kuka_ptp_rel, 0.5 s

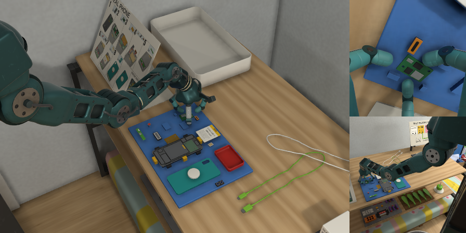R joints 6 39 47 -22 -51 -145, 641 -87 8, 1 0 -100, -85 53 -1, 46, tips 0 -32 136, 27 16 136, -27 16 136. Torso joints 697. Base. Camera -262 -603 1041, 60 38 -70, 49 -87 -5

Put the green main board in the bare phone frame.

GRIP(31.5)
SET_thumb({thumb_x 0.0, thumb_y 5.5, thumb_z -0.3})
SET_index({index_x -4.1, index_y -2.4, index_z -0.1})
SET_middle({middle_x 4.6, middle_y -2.7, middle_z -0.1})
